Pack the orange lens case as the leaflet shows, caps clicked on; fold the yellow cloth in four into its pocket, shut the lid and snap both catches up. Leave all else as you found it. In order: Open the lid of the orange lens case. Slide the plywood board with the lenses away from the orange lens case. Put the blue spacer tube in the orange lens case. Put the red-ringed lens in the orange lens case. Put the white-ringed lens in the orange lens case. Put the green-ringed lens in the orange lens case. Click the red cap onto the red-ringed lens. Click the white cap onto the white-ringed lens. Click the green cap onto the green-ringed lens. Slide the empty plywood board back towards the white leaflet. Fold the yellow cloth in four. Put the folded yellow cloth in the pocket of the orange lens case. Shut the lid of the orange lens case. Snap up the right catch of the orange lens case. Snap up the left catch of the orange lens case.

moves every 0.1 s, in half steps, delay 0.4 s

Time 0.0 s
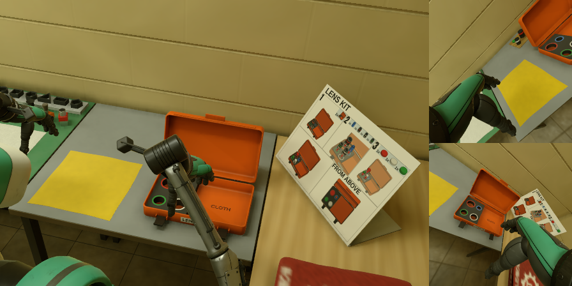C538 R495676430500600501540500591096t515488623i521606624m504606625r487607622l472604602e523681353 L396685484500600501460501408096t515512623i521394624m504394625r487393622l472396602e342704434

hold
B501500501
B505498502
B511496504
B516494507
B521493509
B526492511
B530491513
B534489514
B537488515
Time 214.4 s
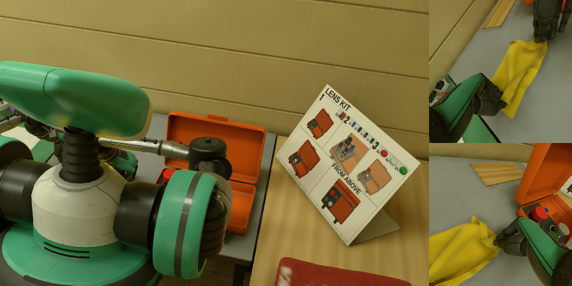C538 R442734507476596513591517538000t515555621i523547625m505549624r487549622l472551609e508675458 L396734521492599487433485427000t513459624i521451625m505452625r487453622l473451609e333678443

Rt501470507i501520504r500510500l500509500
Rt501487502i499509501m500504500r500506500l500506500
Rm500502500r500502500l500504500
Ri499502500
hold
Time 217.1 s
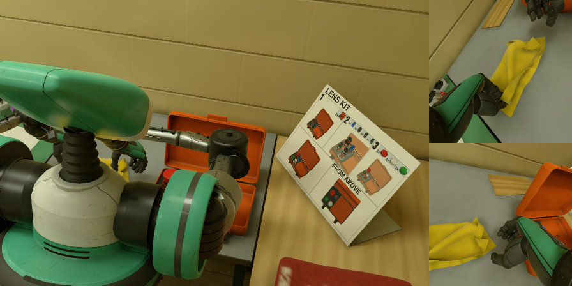C538 R446723506469595500577525559035t515524624i521573625m504574625r487574622l472576610e520670458 L396734520492599486433484428000t513459624i521451625m505452625r487453622l473451609e333678443

R503512512476522520500t500498501i500499501m500497501
R503516512478520520500t500503499i500497500m500498500e498512499
R500518510481516517500t499491502i500503501m500499501
R500526508490510511500
R495532503
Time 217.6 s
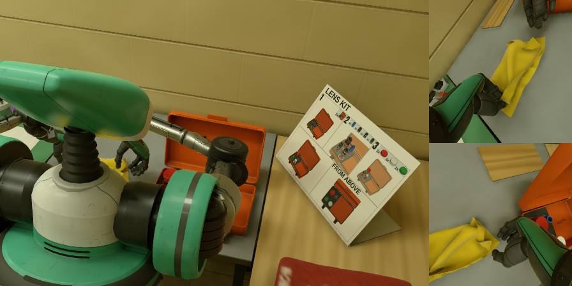C538 R446725510452587488579549538026t516529623i521569625m504572625r487570622l472573610e519674457 L396734520492599486433484428000t513459624i521451625m505452625r487453622l473451609e333678443

R485528499
R477516497500500500500
R472508496
R470502495
R481498498
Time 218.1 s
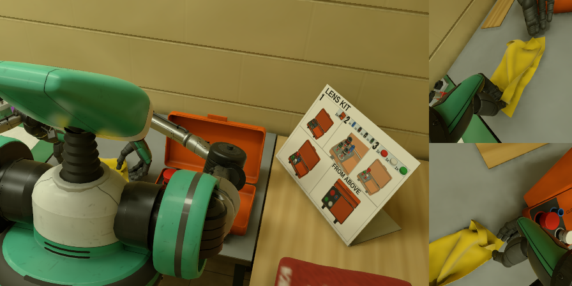C538 R446731512440579484576562521029t515525624i521569626m504569625r487570622l472572610e518678456 L396734520492599486433484428000t513459624i521451625m505452625r487453622l473451609e333678443

hold
R500498500
hold
Rt500503500i500496500m500497500r500497500l500497500
R501502498t500506500i500494500m500495500r500495500l500495500
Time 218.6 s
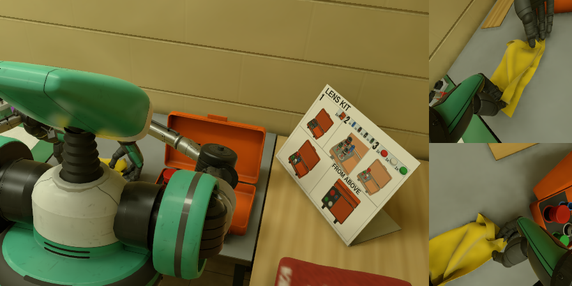C538 R439733511440579483576562521030t515524624i521569626m504569625r487570622l472572610e512679457 L395734520492599486433484428000t513459624i521451625m505452625r487453622l473451609e333678443

R501504498i500494500m500495500r500494500l500495500
Rt500505500i500494500m500495500r500494500l501494500
Rt500504500i500494500m500495500r500494500l501494500
Rt500504500i500494500m500495500r500494500l500494500
Rt500504500i500494500m500494500r500494500l500494500
Rt500505500i500494500m500494500r500494500l500494500
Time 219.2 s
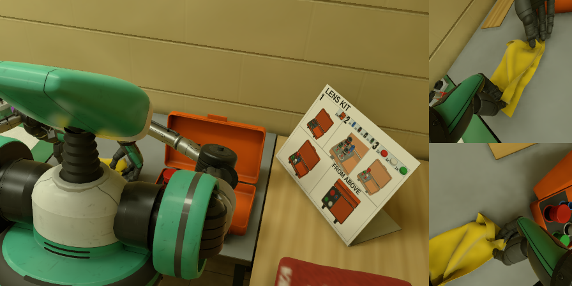C538 R439733511440579484576562521019t515530624i521564626m504564625r487565622l472567610e513679457 L396734520492599486433484428000t513459624i521451625m505452625r487453622l473451609e333678443

Rt500505500i500493500m500494500r500494500l500494500
Rt500505500i500493499m500494500r500494500l500494499
Rt500505500i500493499m500494500r500494500l500494499
Rt500505500m500494500r500494499l500494500
Rt500507499m500495499
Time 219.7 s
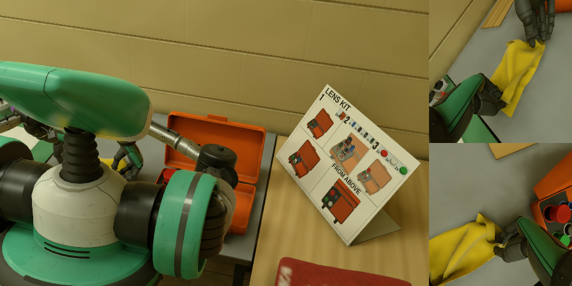C538 R439734511440579484576562521002t515537625i521554626m504555626r487554622l472557610e513679457 L396734520492599486433484428000t513459624i521451625m505452625r487453622l473451609e333678443

Rt501510497i499494498m500497498
Rt503526489i498486494m501493496
R502496500501498498500t505539480i497479490m501490494 L500496500
R507480503504490491500t506542476i498476488m501488493 L501482506501496498500
R512462505508480482500 L503466512501494496500
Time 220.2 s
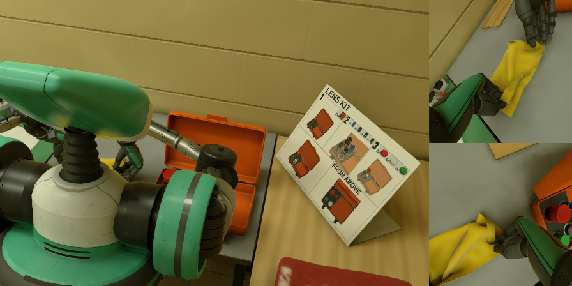C538 R439733511440579484576562521000t515538626i521550626m504549626r487547621l472549610e513679457 L396734520492599486433484428000t513459624i521451625m505452625r487453622l473451609e333678443

R514454507509476477500 L503456514501494496500
R515454505511474477500 L503456514501494496500
R515454505511474477500 L503456514503494495500
R516452507511474477500e494456510 L503456514503494495500
R513452511511474479500e494454508 L504454518501494496500
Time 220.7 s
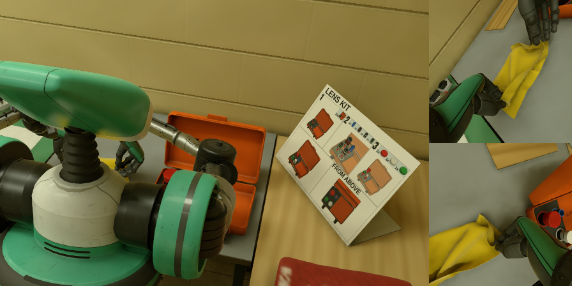C538 R441729512449584482578554531000t514543624i522548625m505549626r487547621l472549610e512676458 L396729522494599486434486426000t513459624i521451625m505452625r487453622l473451609e333677443

R514450515512474481500 L505454521501492496500
R515450521514474482500 L506454527503488495500
R516450525514474482500 L505452530503486495500
R517450527517472484500 L505450532503486495500
R517450527517472484500 L505450532503486495500
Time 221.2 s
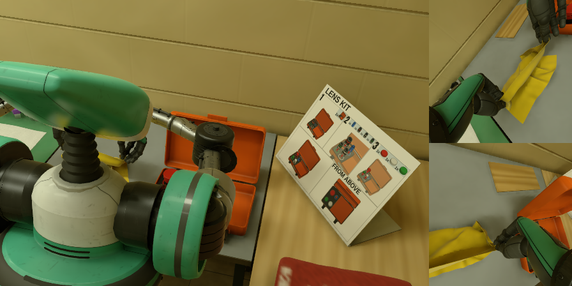C538 R446717514471594481577534554000t514544624i522549625m506550626r487547621l472549610e510665460 L397718526499599488438490422000t513458624i521451625m505452625r487453622l473451609e333676445

R517450527515472484500 L503452532503486495500
R517454529515474484500 L504456534503488495500
R520476534512480489500 L503476540503490497500
R522502542506490492500 L507500546
R522520548 L508520552
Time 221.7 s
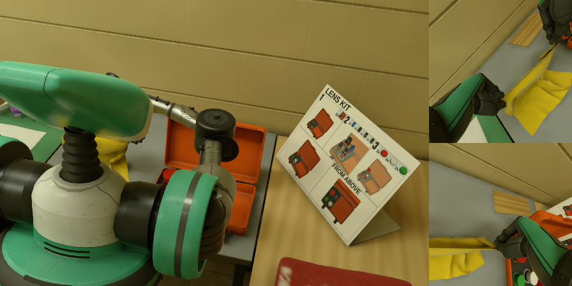C538 R450702521491599491563513576000t514544624i522548625m506550626r487547621l472549610e511655461 L400704534506599490448495415000t514458624i521450625m505452625r487453622l473451609e338678452

R521528553e482506502 L507528554
R521532553500500500500 L505530554
R522528548 L506528550
R517518529 L502516533
R513508511
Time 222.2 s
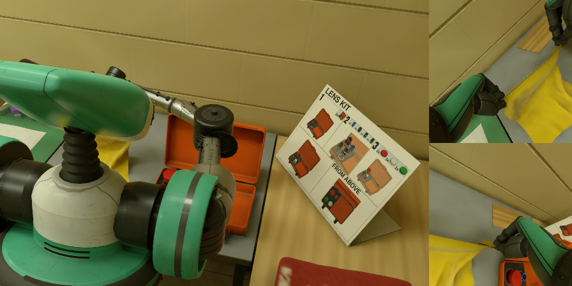C538 R454702533497600496556505583000t514544624i522548625m506550626r487547621l472549610e509654461 L403704546508599491452496412000t514458624i522450625m505453625r487453622l473451609e346682460

hold
hold
hold
hold
R498514482495512505500 L488512482
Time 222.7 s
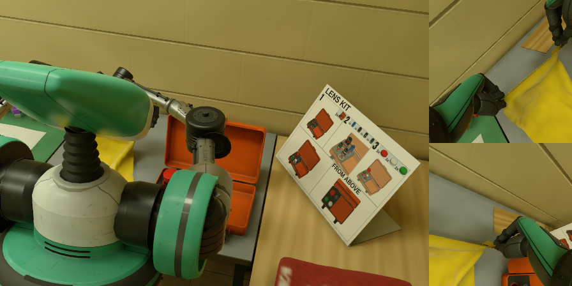C538 R456706540497600496556505583000t514544624i522548625m506550626r487547621l472549610e505655461 L405708553508599491452496413000t514458624i522450625m505453625r487453622l473451609e351683464

R489526462492522510500 L485522462
R485532452491526514500 L485528452
R487534452489528515500 L487528452499504502500e463494464
R492536457488528517500 L488534458497510505500
R493538461486528520500 L489536462495514505500
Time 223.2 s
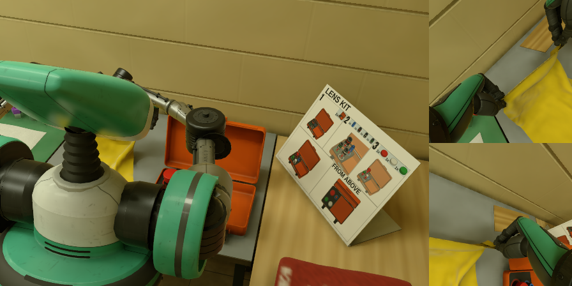C538 R454708536493600494562509578000t514544624i522548625m506550626r487547621l472549610e506657461 L404710549507599492452497412000t514458624i522450625m505453625r487453622l473451609e348684461

R495540460485528522500 L491540461495514505500
R495540460485528522500e521528495 L491538461496514507500
R497540462486526520500 L491538463496516507500
R496540464486526520500 L492538465496514507500
R496542464484526520500 L493538469497512505500
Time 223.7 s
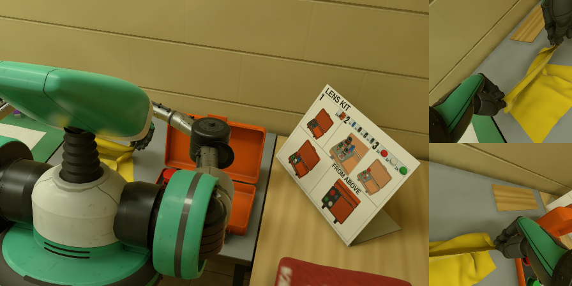C538 R451716526477597488575526562000t514544624i522549625m506550626r487547621l472549610e508662461 L401718539504599490446493416000t514458624i522450625m505452625r487453622l473451609e342683454

R496544466484526520500 L493538471497512505500
R496544466486526520500 L493538471497512507500
R497542468486526518500 L493536471497510507500
R497526480491516512500 L496524482
R500508492
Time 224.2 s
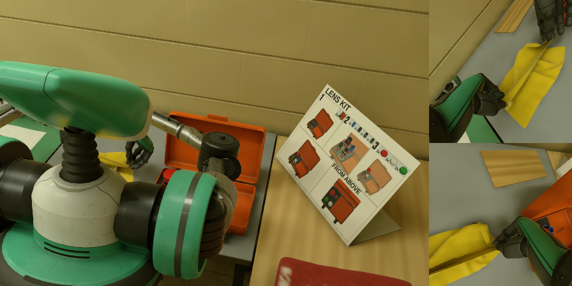C538 R449727516456588484580547538000t514544624i522549625m506550626r487547621l472549610e514671459 L399728530496599487437488423000t514458624i521450625m505452625r487453622l473451609e338683449

L500500498500502500500
hold
hold
hold
R506476515 L504478516
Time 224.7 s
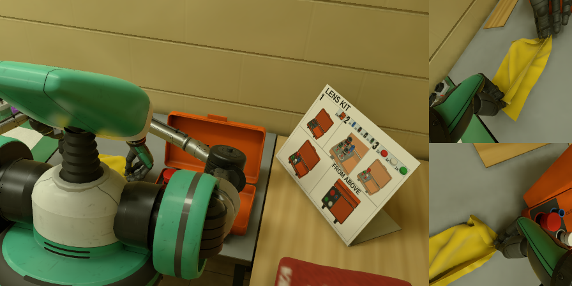C538 R448734511445582485579558522000t514544624i522549625m506550626r487547621l472549610e518679456 L398734526492599486433484427000t514458624i521450625m505452625r487453622l473451609e337682447

R510454533 L508458533
R512446542501496496500 L512450540
R512450542504492489500 L512454540
R510452543506486482500e465452517 L510456543
R507460539508482480500e462446515 L509464539
R505488519507484484500e478462509 L504490518
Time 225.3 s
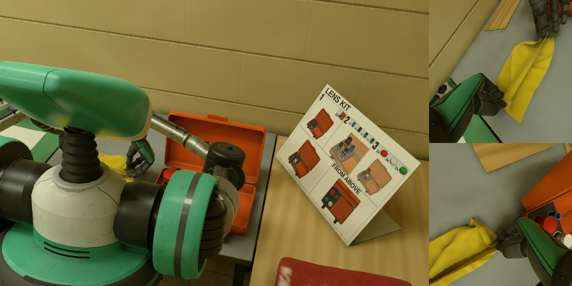C538 R449729514445582484579558523000t514544624i522549625m506550626r487547621l472549610e517676457 L398730529492599486433484427000t514458624i521450625m505452625r487453622l473451609e338683449

R501518494504490491500e500490500 L499516494
R495542470502500500500e518518496 L492538475
R495552460497506507500e529532491 L490546465
R496556456495514514500 L489552462
R496554458492518518500t506536478 L490548465t507462478i497523488
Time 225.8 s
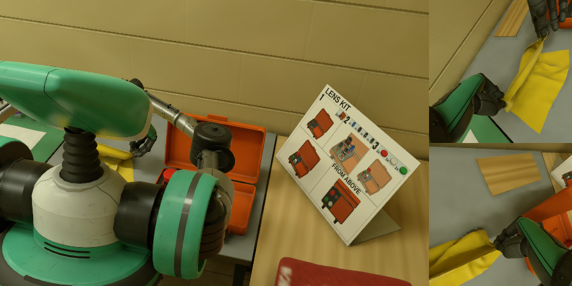C538 R451720523458589482582546535000t514544624i522549625m506550626r487547621l472549610e509665460 L401721538492599486433484428000t514458624i521450625m505452625r487453622l473451609e345684457

R497536472495512514500t505526486i497485493m499493495r500504501l500504500 L493530477t505472486i498515493m500505496r500496500l499496500
Rt502504497i499502500m499505499r500508500l499510500 Lt503494496i499499499m499493499r500489501l498491501
Rt501488501i499508499m498512500r500518502l499518501 Lt502510500i500487501m499485501r500486501l499485501
Rt501484502i499515501m499513500r500514501l500513500 Lt502513500i500488499m500486500r501491500l500490500
Rt501483502i498515499m499511499r500509500l501506499 Lt501515502i500488499m500489501r500493499l501494499
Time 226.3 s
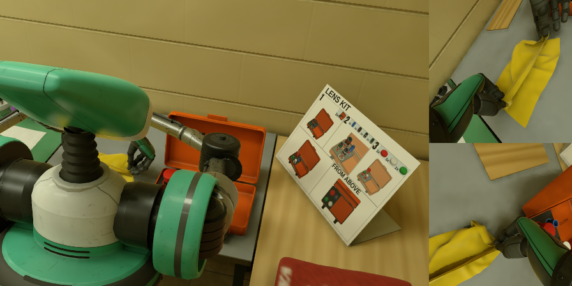C538 R449732515451585483581552528000t514544624i522549625m506550626r487547621l472549610e516673458 L399733530492599486433484427000t514458624i521450625m505452625r487453622l473451609e340685450

Rt500492500i499508500m500504499l501502499 L502500500t500506501i500495500m500496500r500496499l501496499
Rt500499500i499501500 Li500499500m500499500
Rt500499500i500501500m500501500r500503500l500504500 Lt500502500i500498500m500498500r500495500l500495500
R501500496t500494500i500506500m500506500r500507500l500508500 L499500496t500506500i500494500m500494500r500492500l500492500
Rt500498500i500502500m500503500r500503500l500503500 L499500494t500502500i500498500m500498500r500497500l500497500
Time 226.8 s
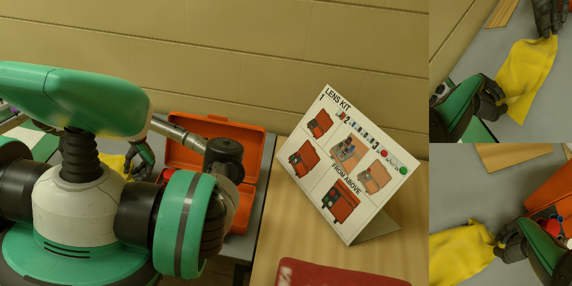C538 R449734513449584484580554526017t515531625i522563626m504563626r487564622l472565609e517674457 L398734529492599486433484427017t515469624i521438625m504437625r488439622l472437610e339685449

R503496493t500494500i500506500m500507500r500506500l500506500 L498496492t500506500i500494500m500494500r500494500l500494500
R501490494t500498500i500502500m500502500r500502500l500502500 L499490494t500502500i500498500m500498500r500498500l500498500
R501478498t500494500i500506500m500506500r500506500l500506500 L500478498t500506500i500494500m500494500r500494500l500494500
R500468500500498500500t500498500i500501500m500501500r500502500l500502500 L500466500500502500500t500502500i500499500m500499500r500499500l500498500
R497466505505488495500t500496500i500503500m500504500r500504500l500504500 L503464505502512500500t500504500i500496500m500496500r500496500l500496500
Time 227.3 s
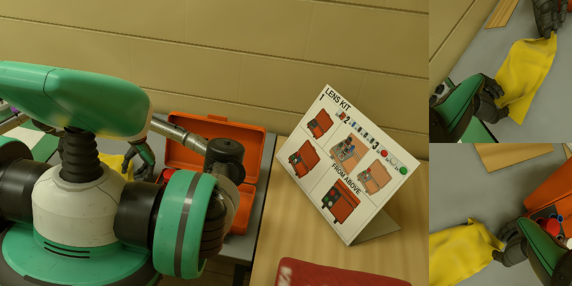C538 R449734513448584484580554526028t515525624i521569625m504568625r487569622l472571609e518674457 L398734529492599486433484428028t515475625i521432625m504432625r488431622l472429609e339684449

R494472510509474488500t500498500m500502500l500502500 L509468510503524497500t500502500i500498500m500498500r500498500l500498500
R492478510512466483500t500497500i500503500l500502500 L511470514505532495500t500503500i500497500m500497500r500497500l500497500
R493478512512466483500m500501500r500501500l500502500 L510470514505532495500
R492478510513466485500m500501500e487470507 L510470514505532497500t500503500i500498500m500498500r500498500l500498500
R495476512513466485500t500499500i500501500m500501500r500501500 L510470514505532497500t500502500
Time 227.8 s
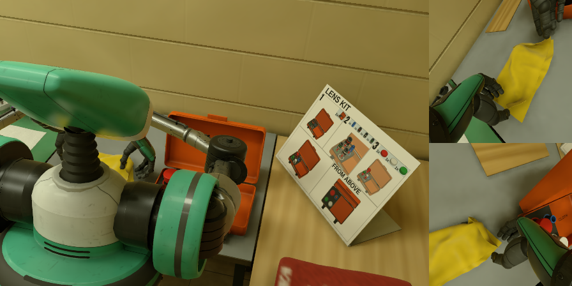C538 R450728513450585483580553529037t515521624i521573625m504573625r487574622l472576609e518672458 L398729528491599487431485430037t515479625i521427625m504427625r487426622l472424609e338683449

R494478510513466485500m500501500 L510470514505532495500
R492478510513466485500t500499500i500501500m500501500r500501500 L510474514505530497500
R492478510513466485500 L506482509503520497500
R492478510513466485500
R494478510513468485500
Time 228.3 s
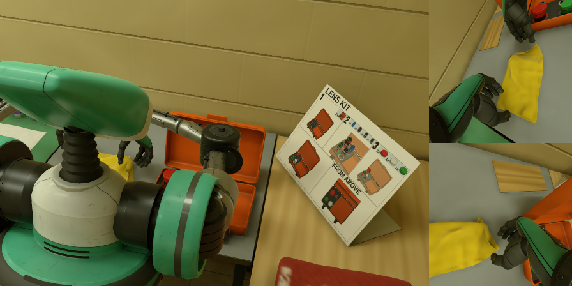C538 R448722516471594481571535561043t515518624i521576625m504576625r487576622l472579609e514664460 L401720533492600495411491454045t515483625i521423625m504423625r487423622l472421609e343684455

R494480508513470485500
R495486505508480490500
R498496500503492497500
hold
hold
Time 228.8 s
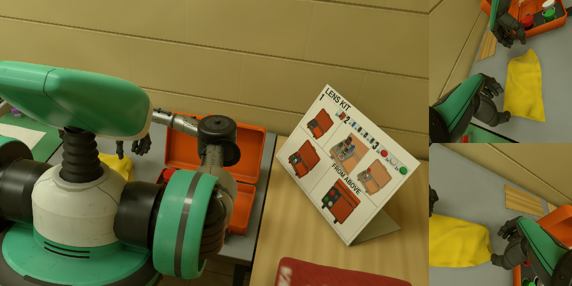C538 R447717519490598486553517583045t515517624i521577625m504577625r487577622l472579609e512659460 L402717534494600498407493465045t515483625i521423625m504423625r487423622l472420609e345684457

R474514512502498500500e470518503 L505530503501500498500
R447530527504496499500e437532505 L508560506503500495500
R430544533503492497500 L506572507
R432548533503492497500 L503562505501500498500
R452548522504496499500e436538490 L504550501
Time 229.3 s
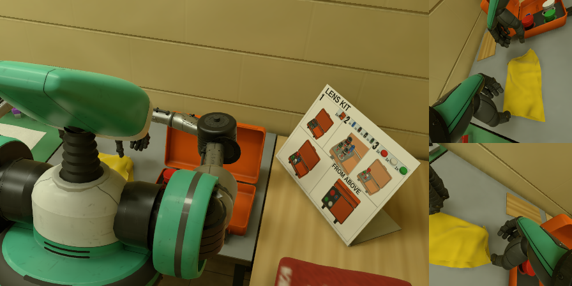C538 R447716519493599488548513587045t515517624i521577625m504577625r487577622l472579609e511660461 L402717535494600498407493465045t515483625i521423625m504423625r487423622l472420609e345685457

R478546509e465540490 L502542500e503508495
R494546501e484532492 L502524500e500502498
R498542500e490520494
R498528500
R500510500
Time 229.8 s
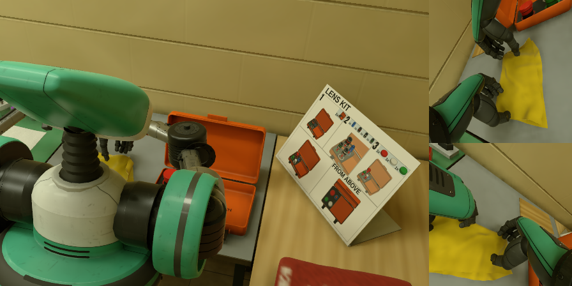C538 R432728526496599490544511589045t515517624i521577625m504577625r487577622l472579609e493669459 L404734536496600499406496465045t515483625i521423625m504423625r487423622l472420609e347690455

hold
Rr501501500
L500502500i500499500m501499500
hold
Rr500501499 L500504498
